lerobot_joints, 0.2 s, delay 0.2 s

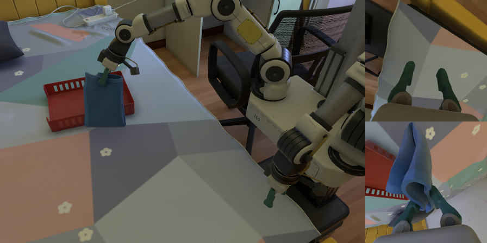R joints 43 39 19 75 -3 39 8, 578 -453 253, 48 -10 -87, 55 81 22, 8. L joints 12 -1 15 140 0 42 -74, 323 162 186, 0 0 -100, 98 21 0, 45. Torso joints 383. Camera 780 434 874, -37 -63 -68, -87 49 3
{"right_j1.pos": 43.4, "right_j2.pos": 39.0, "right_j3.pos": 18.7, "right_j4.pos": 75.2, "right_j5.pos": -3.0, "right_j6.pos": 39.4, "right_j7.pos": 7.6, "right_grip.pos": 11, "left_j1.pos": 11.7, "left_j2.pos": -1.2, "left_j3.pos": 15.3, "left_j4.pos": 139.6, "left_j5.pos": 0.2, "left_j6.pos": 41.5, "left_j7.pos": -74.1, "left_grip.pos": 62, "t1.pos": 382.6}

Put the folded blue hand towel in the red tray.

{"right_j1.pos": 40.9, "right_j2.pos": 39.8, "right_j3.pos": 13.4, "right_j4.pos": 68.5, "right_j5.pos": -0.8, "right_j6.pos": 38.7, "right_j7.pos": 22.2, "right_grip.pos": 6, "left_j1.pos": 11.7, "left_j2.pos": -1.3, "left_j3.pos": 15.3, "left_j4.pos": 139.7, "left_j5.pos": 0.2, "left_j6.pos": 41.5, "left_j7.pos": -74.2, "left_grip.pos": 62, "t1.pos": 382.6}
